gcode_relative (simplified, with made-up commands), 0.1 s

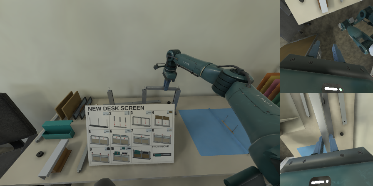R 608 -356 225, 2 7 -100, 97 -26 0, 19. L 277 370 289, 0 0 -100, -72 -70 0, 42. Base. Head -17 35. Camera 114 -26 582, 78 -24 -57, -29 -96 0

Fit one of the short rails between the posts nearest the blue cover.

T1 G91 G1 X-0.3 Y-0.6 Z-2.1 A-0.3 B-0.1 C0.0 S9.8
